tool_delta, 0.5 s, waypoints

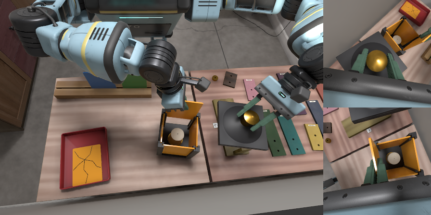R 97 494 233, 43 90 -5, -11 -1 -99, 3. L 271 462 175, -54 75 -39, -60 -1 80, 42. Base. Camera 1474, 5 91 41, 100 -5 0

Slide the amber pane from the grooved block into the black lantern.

R466499570501500500497 L500500499500500500490
